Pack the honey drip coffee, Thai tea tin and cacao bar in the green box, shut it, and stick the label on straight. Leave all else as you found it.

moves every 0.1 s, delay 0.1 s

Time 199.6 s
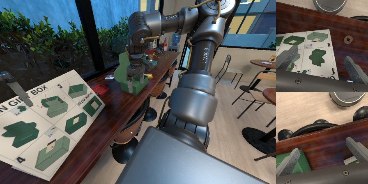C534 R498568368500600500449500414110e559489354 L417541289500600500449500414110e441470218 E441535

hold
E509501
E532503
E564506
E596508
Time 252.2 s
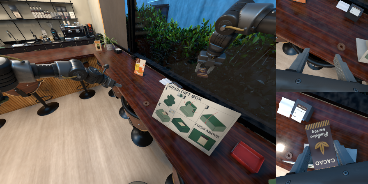C539 R601567387514594531591500459055e609504307 L463598397549567555574500433059e387531316 E500540

hold
R498500500
L499500500
hold
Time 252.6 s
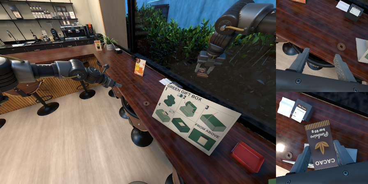C539 R601567387514594531591499460055e610504307 L463598397550567555574500433059e387531316 E500540

L500499499
hold
hold
R499499500 B498500498
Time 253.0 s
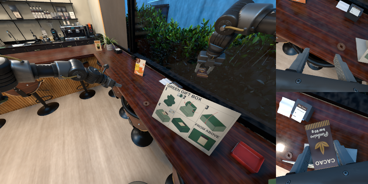C539 R601567387514594531591499460055e609504307 L463598397550567555574500433059e387531316 E500540

B491500491
B480500481
B470501471
R504496491 L503495493 B461501461
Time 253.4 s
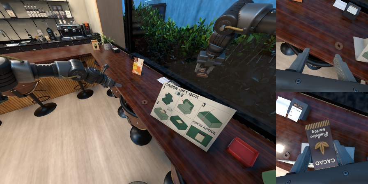C540 R601568386515594531591499460055e609504308 L463599397550567555574500433059e387530314 E500540

L504495493 B452502454
B445503448
L501498497 B440503443
R499499499 B436504441
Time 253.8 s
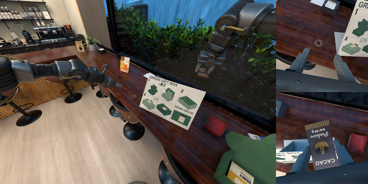C539 R601567386514594531591500460055e607504313 L463598397549567555574500433059e384531317 E500540

B434504439
L499500499 B432504438
B434504441
B436504442
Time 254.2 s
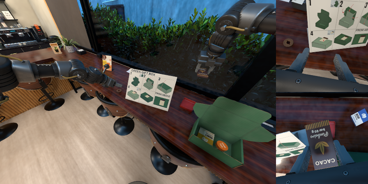C539 R601567386514594531591500460055e608504313 L463598397549567555574500433059e385531317 E500540

B439504445
B447503453
B453502459
R496500503 B462502466
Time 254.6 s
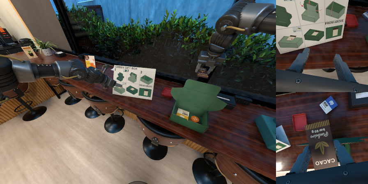C539 R601567387514594532591500460055e608504312 L463598398549567556574501433059e385531318 E500540

L497501502 B471501474
B481501484
R498502505 L497502503 B491501493
R497502505
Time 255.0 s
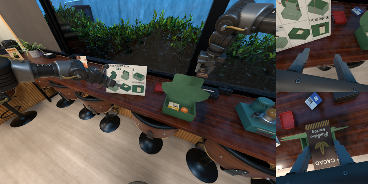C539 R601566387514594532591500460055e609504309 L463598398549567556574501433059e386531318 E500540

hold
hold
hold
hold
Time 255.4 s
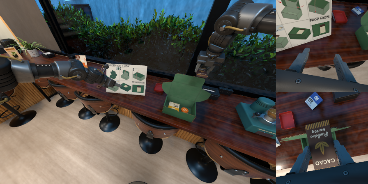C539 R601567387514594531591499460055e610504306 L463599397550567555574500433059e387531315 E500540

hold
hold
hold
R487519492501500502500e511502494 B500500500
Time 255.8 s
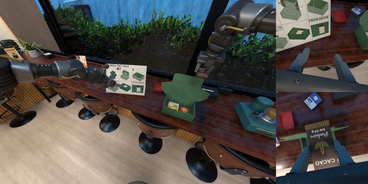C539 R601567387514594531591500460055e609504308 L463598397549567555574500433059e387531317 E500540

R476537482502500503500e520509492
R473546478502500504500e519516498
R474546483501501504500
R475549490500501503500
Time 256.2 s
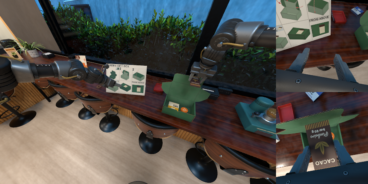C539 R593580381511594533591503459055e616508306 L463598397550567555574500433059e387531316 E500540

R476552497499501502500
R479553504499502501500
R483553510499502500500
R488553513498501498500
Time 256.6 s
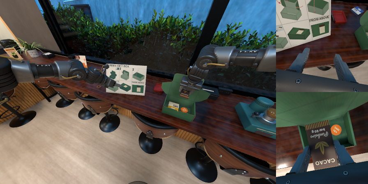C539 R582605380510594532590506457055e615519312 L463599397550567555574500433059e387531316 E500540

R492551515498500497500
R494550514500498497500
R496545511501497497500
R499527506501498497500
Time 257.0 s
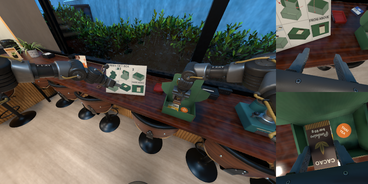C539 R579628386513594530590501457055e606533322 L463598397549567555574500433059e387531316 E500540

R500508502
hold
hold
hold
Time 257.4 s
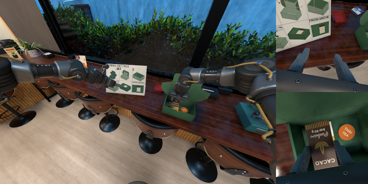C539 R578632387515594531591500459055e603538324 L463598397550567555574500433059e387531316 E500540

hold
R501500501
hold
R501499500
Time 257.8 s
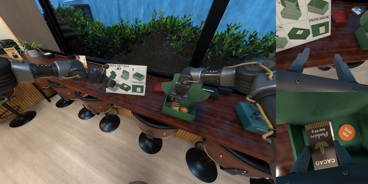C539 R579632387515594531591500459055e603538324 L463598397550567555574500433059e387531316 E500540

hold
hold
hold
R501519503e501520502
R501537506500499501500
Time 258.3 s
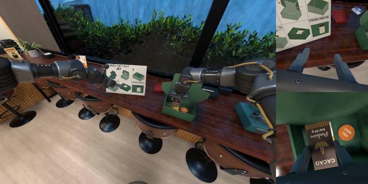C539 R579632387515594531591500459055e603538324 L463598397550567555574500433059e387531316 E500540

R503544507
R502538508500499500500
R501529505
R500518502500500500510
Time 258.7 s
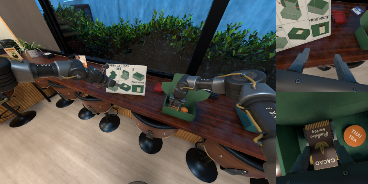C539 R580646390514594531591500459055e601551326 L463598397550567555574500433059e387530316 E500540

R500508500
hold
hold
hold
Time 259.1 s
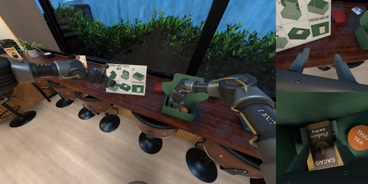C539 R580653391514594531591500459065e600555327 L463598397550567555574500433059e387531316 E500540

hold
R500500500
hold
hold
hold
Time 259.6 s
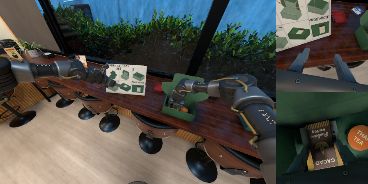C539 R580653391514594531591500460065e600555327 L463598397550567555574500433059e387531316 E500540

hold
hold
R500500499
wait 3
R500480498
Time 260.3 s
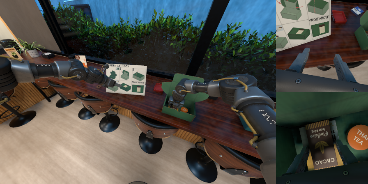C539 R580653391514594531591500460065e600555327 L463598397550567555574500433059e387531316 E500540

R499460495
R498449490501500500500
R498451485503500500497e516465490
R499457491512501500500
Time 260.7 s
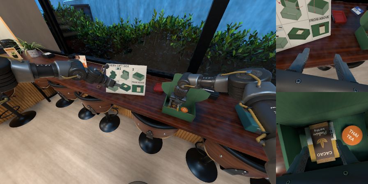C539 R579640388514594531592500460065e604546324 L463598397550567555574500433059e387531316 E500540

R499463499523501500500
R500462505528500500500
R501460508526499500497
R501474505516499500500
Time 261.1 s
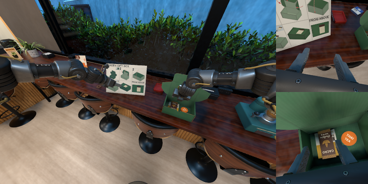C539 R579622387514581557591511461062e615536318 L463598397550567555574500433059e387530316 E500540

R500490502
R499499501501500500500
hold
B500500499
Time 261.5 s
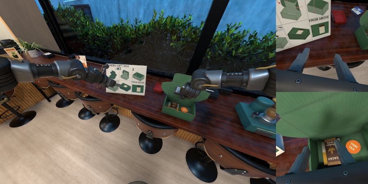C539 R579615388514572568592517464059e618535315 L463598397550567555574500433059e387530316 E500540

B500500492
B500500477
R502500499 L502499499 B501500461
L504500500 B501500448
